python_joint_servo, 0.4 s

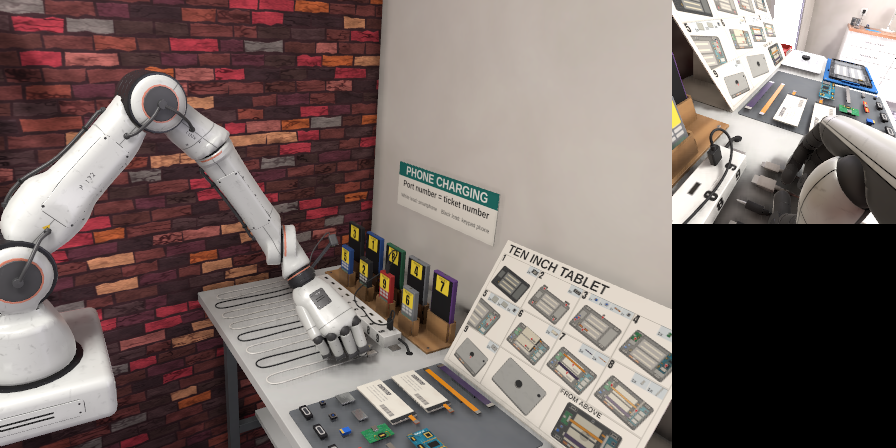R joints -8 38 109 121 -46 -2, 690 -45 7, 42 6 -91, 1 -100 -6, 2, tips 24 50 155, 26 83 156, 9 62 105, -14 57 94, -30 56 84. Torso joints 568. Base. Camera 134 -944 662, 46 83 -32, 88 -48 3
arm.servo_j([-0.144, 0.658, 1.898, 2.114, -0.797, -0.028])
arm.gripper.move(0.002)
arm.move_thumb(0.024, 0.050, 0.155)
arm.move_index(0.026, 0.083, 0.156)
arm.move_middle(0.009, 0.062, 0.105)
arm.move_ring(-0.014, 0.057, 0.094)
arm.move_little(-0.030, 0.056, 0.084)
torso.move(0.568)
base.move(0.000, 0.000, 0.000)

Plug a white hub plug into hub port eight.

arm.servo_j([-0.139, 0.682, 1.894, 2.068, -0.778, -0.005])
arm.move_thumb(0.024, 0.049, 0.155)
arm.move_index(0.025, 0.084, 0.157)
